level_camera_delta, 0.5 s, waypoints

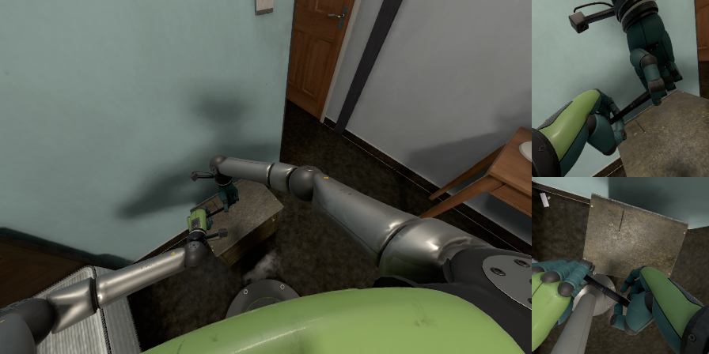R -160 695 321, 17 61 -77, -12 79 60, 12, tips 17 28 107, 18 66 108, 7 44 74, -10 40 66, -22 39 60. L -240 721 313, 8 89 45, 42 38 -82, 0, tips 17 -41 105, 20 -49 107, 6 -45 64, -10 -42 57, -22 -41 52. Camera 949, 0 81 59, 100 0 0

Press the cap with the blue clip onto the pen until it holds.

R501489499500500500501t500500500i500501500m500500500r500500500l500500499 L500500500t503484490i503514489m500500500r500500500l500500500
